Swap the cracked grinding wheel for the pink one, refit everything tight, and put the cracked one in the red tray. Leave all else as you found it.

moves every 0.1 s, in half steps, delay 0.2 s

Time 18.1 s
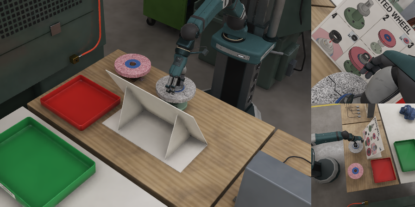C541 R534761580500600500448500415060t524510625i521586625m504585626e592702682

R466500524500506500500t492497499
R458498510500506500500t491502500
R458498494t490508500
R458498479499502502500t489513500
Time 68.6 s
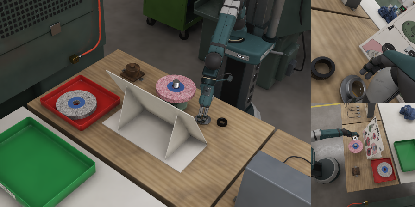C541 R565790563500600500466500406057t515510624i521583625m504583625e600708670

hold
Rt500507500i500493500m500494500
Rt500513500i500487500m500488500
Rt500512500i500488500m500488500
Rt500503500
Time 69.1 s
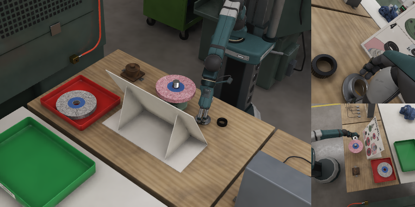C541 R565790563500600500466500406050t515514624i521579625m504580625e600708670

Rt500506498i499498499m500500499
Rt501515497i499495499m501499499
Rt502521496i499491498m501497498
Rt501519496m500495498
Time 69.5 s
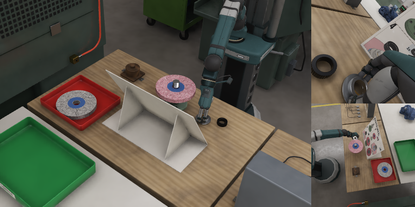C541 R565791563500600500466500406043t515517624i521574625m504575625e600708670

Rt501520496i500487497m500492498
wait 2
R500480500
R500456500
R500426500
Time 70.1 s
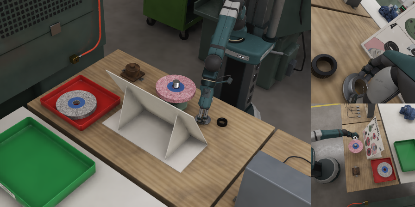C541 R565791563500600500466500406041t515519624i522574625m504575625e600708670

R499406502
R497394503
R493392505
R480398518500504500500
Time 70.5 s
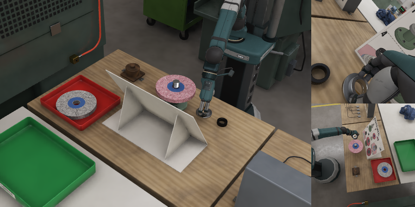C541 R565778563500600500466500406041t515519624i522574625m504575625e601705673

R462406531500508500500
R441430550500512500500
R427456561500514500500
R420478569500516500500
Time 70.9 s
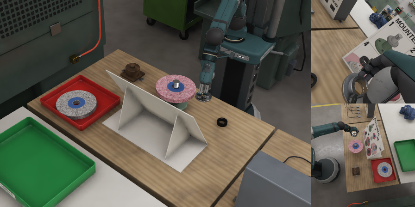C541 R561757567500600500463500407041t515519624i522574625m504575625e601701677

R419488571500516500500
R422496568500516500500
R428500560500514500500
R447510542500510500500
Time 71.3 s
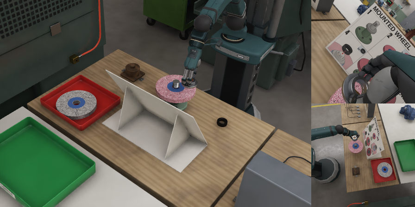C541 R546751580500600500453500412041t515519624i522574625m504575625e597695686

R470518524500506500500
R487516513
hold
hold
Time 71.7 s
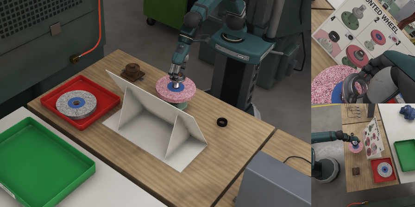C541 R535754589500600500446500416041t515519624i522574625m504575625e595694690

hold
R500506500
R500512500
R500516500
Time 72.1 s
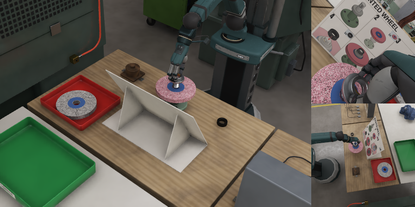C541 R534754589500600500446500416041t515519624i522574625m504575625e595694690

R500514500
R500516500
R500520500
R500522500
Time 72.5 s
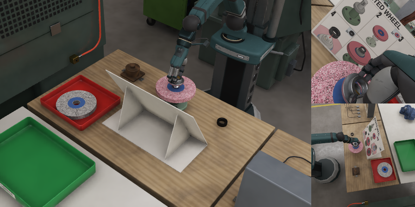C541 R534758589500600500446500416041t515519624i522574625m504575625e595694689

R500520500
R500522500
R500522500t502515498i499491499m500494499
R500514500t501505500i500497500m500498500
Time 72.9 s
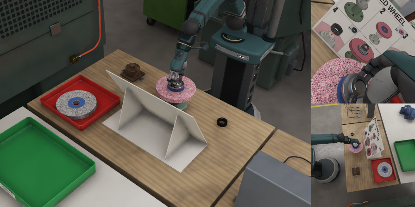C541 R534763589500600500446500416041t515518624i522573625m504575625e594695689

Rt500499500i500501500m500501500
Rt500497500i500503500m500503500
Rt500496500i500505500m500505500
Rt500492500i500508500m500508500
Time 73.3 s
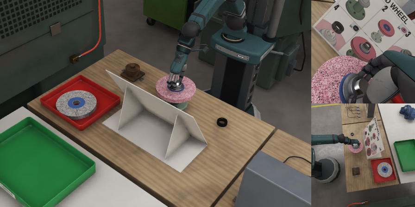C541 R534765589500600500446500416044t515517625i522575625m504576625e594695688

Rt500495500m500505500
hold
Ri499501500
hold
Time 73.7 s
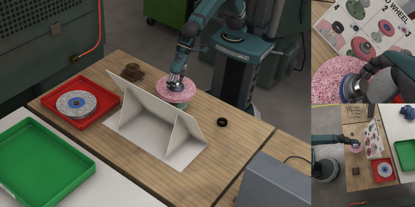C541 R534765589500600500446500416058t515510625i521583625m504583625e594695688

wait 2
R500482500
R504466498
R528466484500494500500
R557478469500488500500
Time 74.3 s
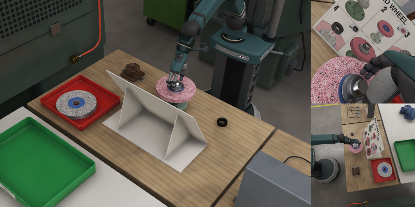C541 R534763589500600500446500416058t515510625i521583625m504583625e594695688

R578490455500484500500
R587496450500482500500
R591500448501482498500
R593500449501482498500
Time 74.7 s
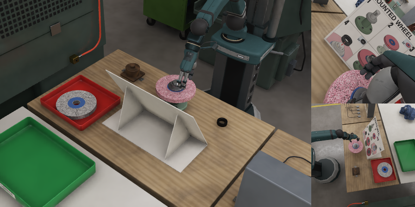C541 R549759581500600500455500411058t515510625i521583625m504583625e599694687

R594500448500482500500
R594500448498482499500
R593510449498484499500
R590520450498484499500
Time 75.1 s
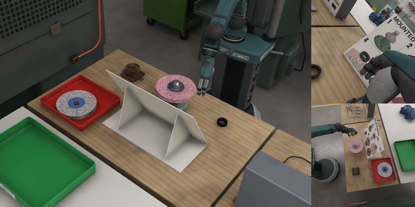C541 R565759572500600500465500406058t515510625i521583625m504583625e603695683

R579544456500486500500
R563566464500488500500
R542578477
R523576488
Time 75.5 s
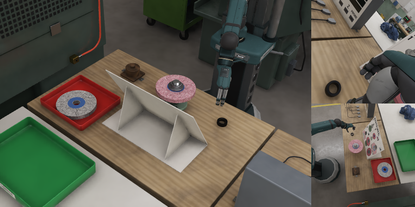C541 R582765563500600500475500403058t515510625i521583625m504583625e607699677

R511562496500498500500
R504542498
R502524501500500500500
hold
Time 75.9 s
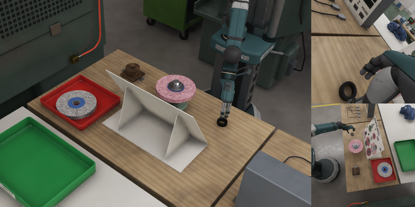C541 R586779560500600500478500402058t515510625i521583625m504583625e608703673

hold
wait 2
R497514495
R496530489
R496540489
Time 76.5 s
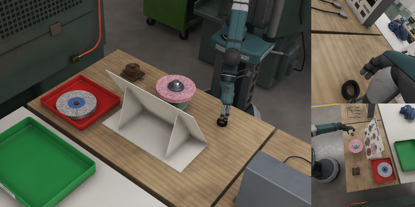C541 R586781560500600500478500403058t515510625i521583625m504583625e608704671

R496538492
R497534497
R498530499
R500518500
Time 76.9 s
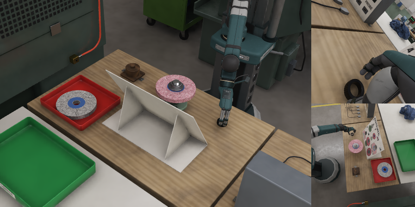C541 R586789558500600500478500403058t515510625i521583625m504583625e607708668

hold
hold
Rt500506500i500494500m500494500
Rt500512500i500488500m500488500
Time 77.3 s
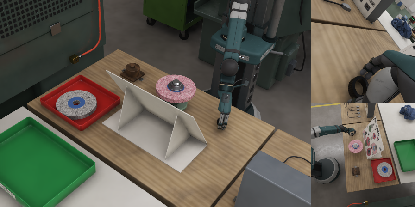C541 R586792558500600500478500403058t515510625i521583625m504583625e607708668

Rt500512500i500488500m500488500
Rt500511500i500490500m500490500
Rt500502499i500498499m500499499
Rt501510498i500495499m501497499
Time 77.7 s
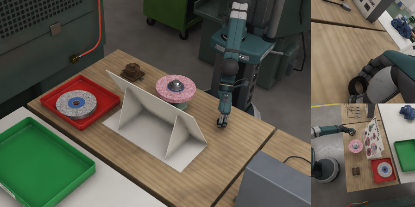C541 R586792558500600500478500403041t515517625i521573626m503573626e607708668

Rt501518496i500490498m501495498
Rt501520496i500489498m501494498
Rt501521496i499486497m500491498
Rt501518496i499488497m500492498
Rt501515497i499490498m500493498
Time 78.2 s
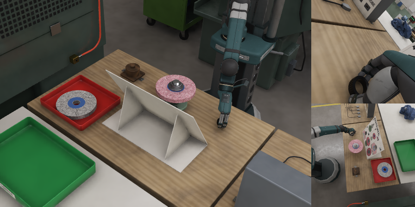C541 R586792558500600500478500403039t515519624i521572625m504573626e607708668

hold
Ri500491498
R499496502
R499480502
R500460500
R500434500
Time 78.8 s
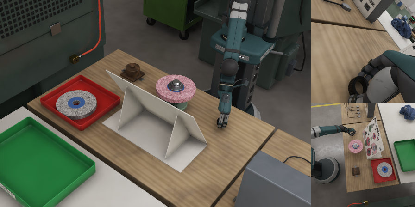C541 R585792558500600500478500403039t515518624i522572625m504573625e607708668

R500414500t501517497
R499402502t502519496i499489498m500493498
R495396503500502500500t502521496i499488497m500492498
R479400514500504500500t502522495i499487497
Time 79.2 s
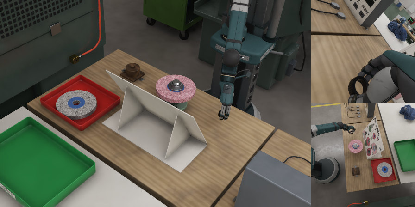C541 R585777558500600500478500403039t515518624i522572625m504573625e608705671

R463408524500508500500
R441430537500512500500
R425454547500514500500
R413476553500516500500
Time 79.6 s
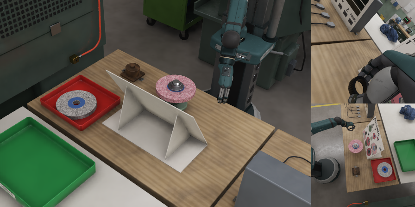C541 R578757563500600500473500404039t515519624i521572625m504573625e606699677

R409490555500516500500
R408498556502518501500
R406496558502518501500
R406498558500518500500
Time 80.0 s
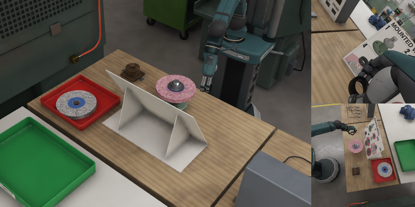C541 R563754572500600500463500407039t515519624i521572625m504573626e603696682

R408498556500518500500
R414498554500516500500
R424500546502514501500
R447510534502510501500
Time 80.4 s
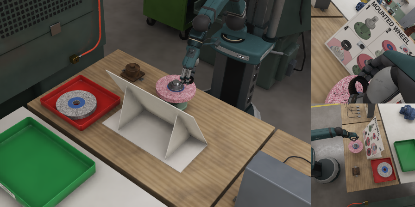C541 R542753585500600500450500414039t515519624i521572625m504573626e597694688

R469520519
R487516510500502500500
R495508503
hold
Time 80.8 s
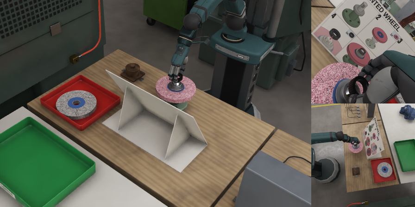C541 R535756589500600500446500416039t515519624i521572625m504573626e595694689

hold
R500504500
R498508499
R498512499
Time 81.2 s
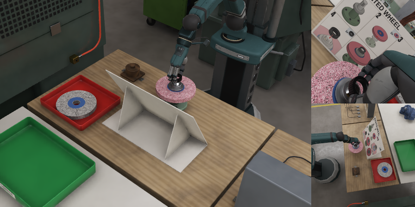C541 R534756589500600500446500416039t515519624i521572625m504573625e595694689

R500512500
R502512501
R502512501t501516497i499490498m501494498
Rt500505499i500497499m500498499
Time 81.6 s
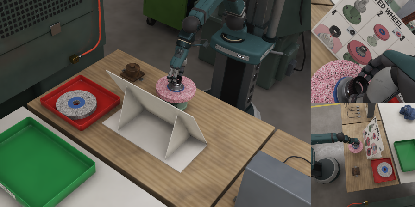C541 R534759589500600500446500416039t515519624i521572625m504573626e594694689

Rt500499500i500501500m500501500
R500498500t500497500i500503500m500503500
Rt500495500i500504500m500505500
Rt500489500i500513500m500512500
